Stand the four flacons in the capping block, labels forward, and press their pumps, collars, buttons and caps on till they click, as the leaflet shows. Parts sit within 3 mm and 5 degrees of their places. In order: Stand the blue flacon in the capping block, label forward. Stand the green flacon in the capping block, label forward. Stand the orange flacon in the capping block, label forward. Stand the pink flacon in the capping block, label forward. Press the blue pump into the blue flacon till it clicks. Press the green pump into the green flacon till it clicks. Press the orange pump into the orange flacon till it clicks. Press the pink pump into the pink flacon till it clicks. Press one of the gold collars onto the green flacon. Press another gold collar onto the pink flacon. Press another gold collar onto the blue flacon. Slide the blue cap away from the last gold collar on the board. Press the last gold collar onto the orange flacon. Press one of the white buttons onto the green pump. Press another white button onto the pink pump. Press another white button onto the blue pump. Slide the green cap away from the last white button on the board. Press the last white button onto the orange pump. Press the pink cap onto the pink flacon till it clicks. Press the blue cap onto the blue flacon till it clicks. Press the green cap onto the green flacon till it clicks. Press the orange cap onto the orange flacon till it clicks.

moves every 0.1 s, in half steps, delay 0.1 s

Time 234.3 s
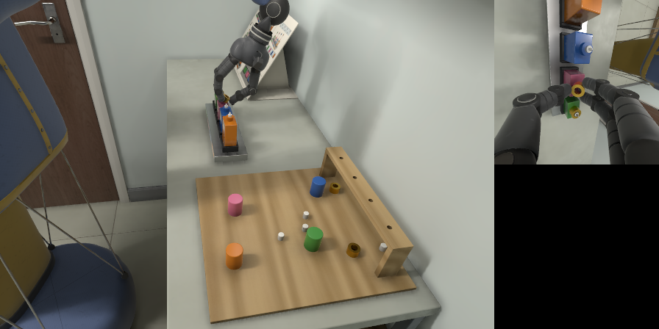C539 R493610463457590493412456484015t500480677i515519678m485517679e461497384

Rt500506497i500496498m500495497
Rt500507496i500495498m500494497
hold
Rt500506498i500494499m500493498
hold
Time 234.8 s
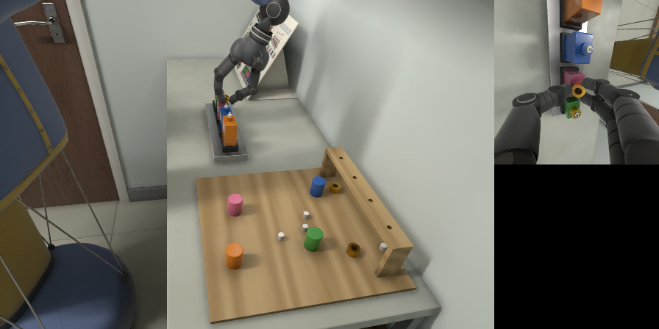C539 R493610463457590493412456484013t500482675i515518677m485517678e461497384

hold
hold
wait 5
R503480500
R507466502
R501464502501500492500
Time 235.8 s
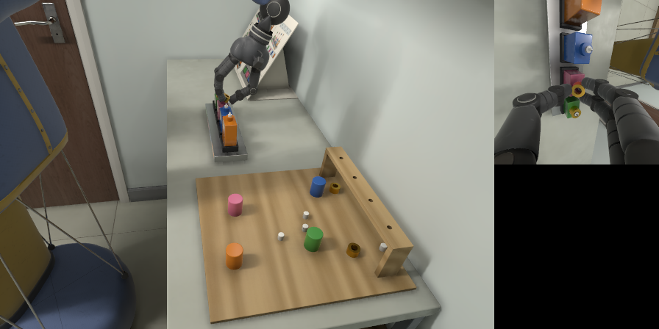C539 R494609463457590493412456484013t500481676i515518678m485516678e460496384

R494474500502500485500
R492482497503500479500
R489492496503500476500
R487494498504500475500
R489494499504500475500
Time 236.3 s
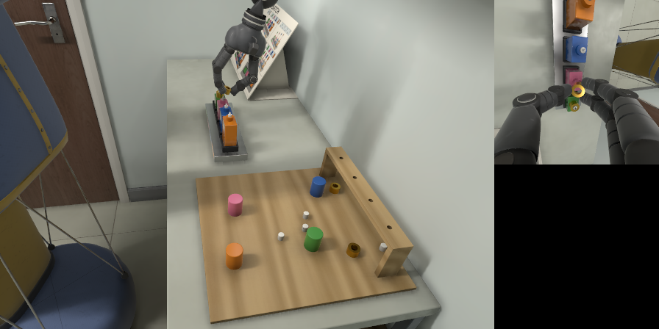C539 R494603462471595494406470483013t500481676i515518678m485516678e459490376

R489496499504500475500
R487500501506498473500
R487500498506498473500
R487500501504500475500
R489500499503500476500
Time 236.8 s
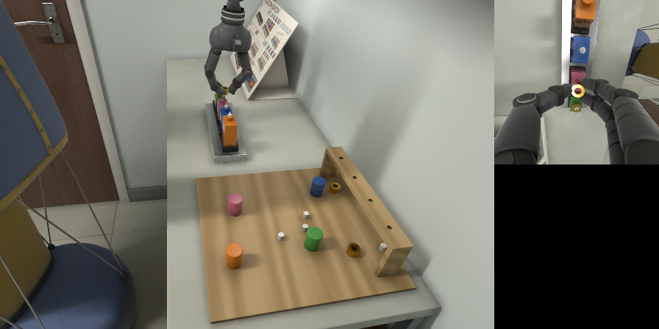C539 R491603462495600498402495482013t500481676i515518678m485516678e458486364

R490500501503500479500
R493500501502500487500
R496500501502500493500
hold
hold
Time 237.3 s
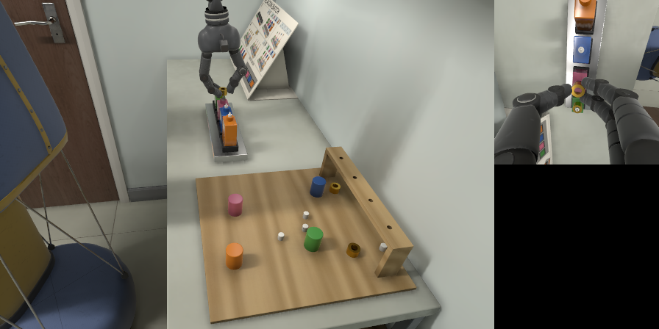C539 R490604462511599501402510482013t500481676i515518678m485516678e456483360

R497498500
hold
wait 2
R498498501499500498500
hold
hold
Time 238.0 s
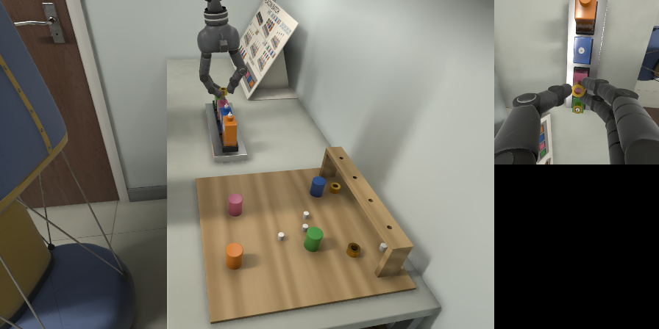C539 R490604462511599500402511482013t500481676i515518678m485516678e456483360

hold
hold
R497498503
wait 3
R498510504497500503500
R498522507494500502500
R498528507
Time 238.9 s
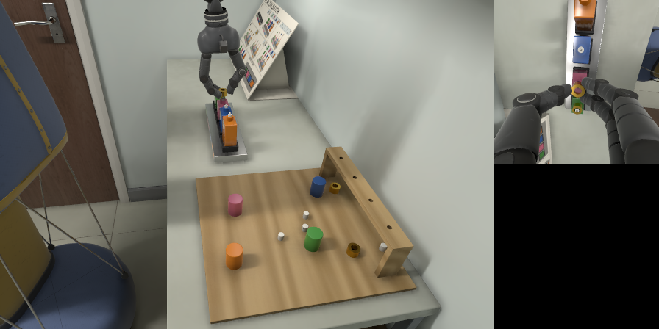C539 R490606462510599498402509482013t500481676i515518678m485516678e456484363

R500526506497500500500
R498522501e506512510
R497516500e505508506
R497508500i500494497m500496499e504508502
Re504508502
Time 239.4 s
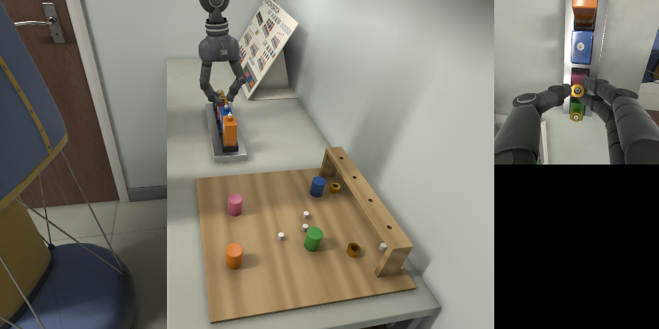C539 R490611463510599497402509482013t500480676i515517678m485515677e457486365

hold
Ri500496499m500498500
Rt500505498i500497499
R498502501t500502500i500499500m500499500
R498498501t500499500i500501500m500501500
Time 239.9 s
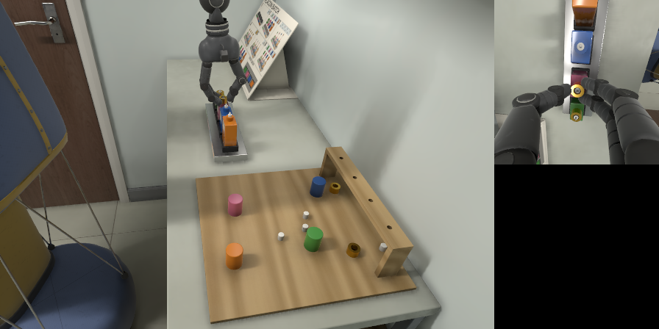C539 R490611463510600498402509482013t500480676i515517677m485515676e457486365

Rt500498500i500502500m500502500
R498498501t500497500i500503500m500504500
Ri500503500
R498494501
R498484501m500502501
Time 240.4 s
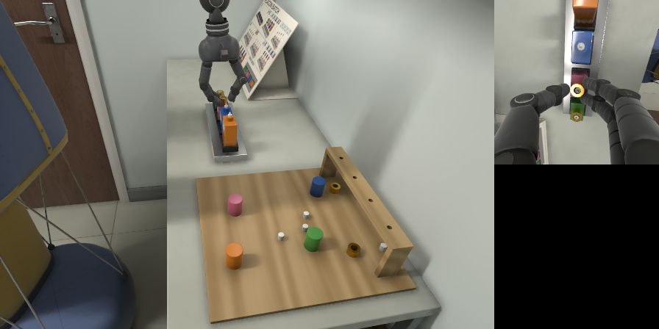C539 R490611463510599497402509482020t500476677i515520677m485518676e457486365

R498476501i500501500m500503501
R500476500502500506500t500499500i500502500m500504501
R500484500504500510500
R503492500503500513500i500502501m500503501
R503496500503500513500
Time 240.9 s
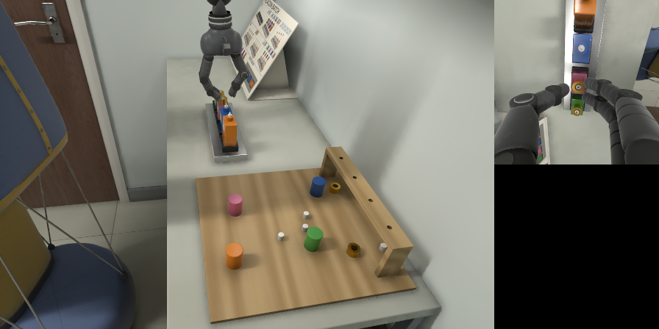C539 R490606462505600499402505482024t500475677i515522677m485522677e457485363

hold
hold
hold
R497498503500500500500
Rt500504500i500495500m500496500
